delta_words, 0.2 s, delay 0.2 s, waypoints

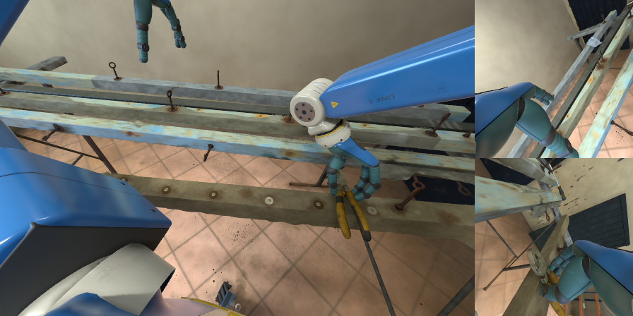R 252 358 236, -1 91 -41, 98 -7 -17, 30, tips 14 21 124, 21 64 125, 5 68 126. L -167 130 467, 0 100 0, -48 0 -88, 96, tips 15 12 123, 21 -106 124, 4 -106 125. Camera 1509, 0 72 69, 100 0 0

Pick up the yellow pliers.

R down 5 tipaway 0 close 15t502528492i499483494m500492497 L right 0 tipaway 0
